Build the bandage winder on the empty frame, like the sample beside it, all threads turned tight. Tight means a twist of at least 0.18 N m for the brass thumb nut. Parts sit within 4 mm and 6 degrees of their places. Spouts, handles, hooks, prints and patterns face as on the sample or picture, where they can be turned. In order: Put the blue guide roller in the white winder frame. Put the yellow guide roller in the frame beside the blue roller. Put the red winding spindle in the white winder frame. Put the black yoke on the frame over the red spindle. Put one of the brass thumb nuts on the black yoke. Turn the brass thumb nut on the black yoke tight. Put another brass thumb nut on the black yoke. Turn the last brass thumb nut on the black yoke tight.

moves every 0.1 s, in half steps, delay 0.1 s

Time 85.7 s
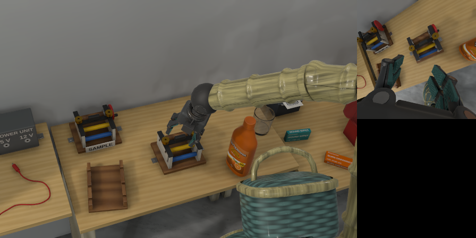C546 R525777502480594527591528469069e619654432

R500500498
hold
hold
hold
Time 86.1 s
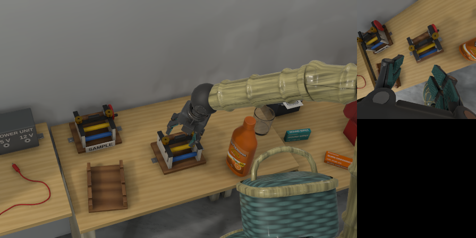C546 R525778501480594527591528469069e619654432

hold
hold
hold
hold
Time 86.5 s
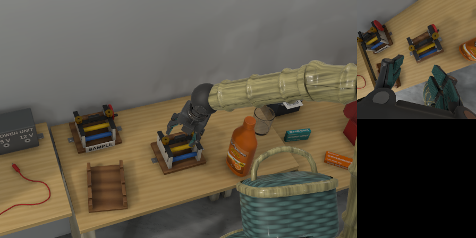C546 R525778501480594527591528469069e619654432

done
